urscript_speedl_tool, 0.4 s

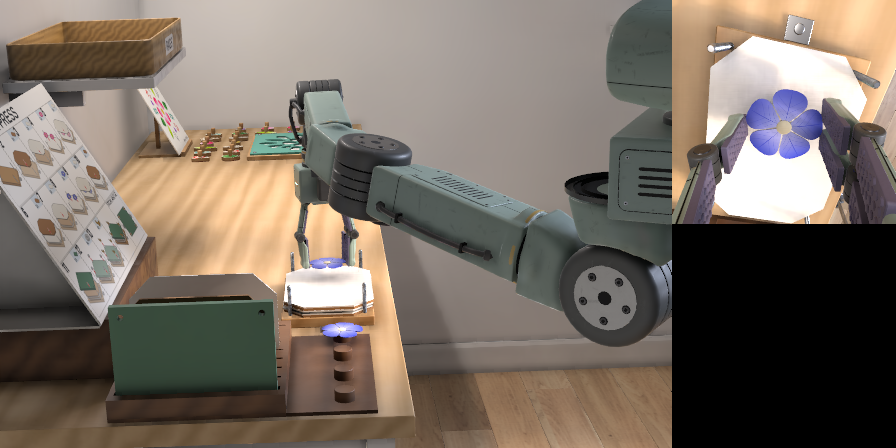R -33 521 1710, 1 100 0, 98 -1 22, 57. Base. Camera 587, -1 27 96, 100 3 0

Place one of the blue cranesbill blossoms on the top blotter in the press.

speedl(in_tool([0.005, 0.002, 0.039, 0.00, 0.00, 0.00]), a=5)
rq_move(136)
set_base([0.000, 0.000, 0.000])
